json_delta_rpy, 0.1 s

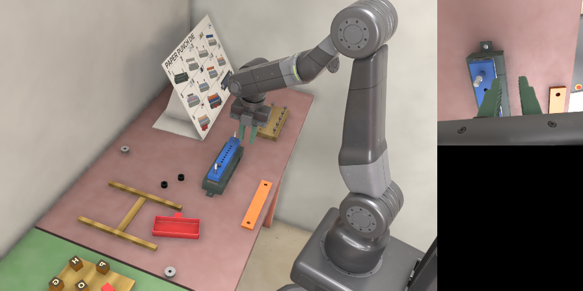R 467 -97 97, 0 1 -100, -97 -23 0, 22. Base. Camera 18 801 908, 40 -65 -65, -82 -57 7

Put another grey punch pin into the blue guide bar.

{"arm": {"position": {"x": -1.9, "y": -21.3, "z": -2.7}}}
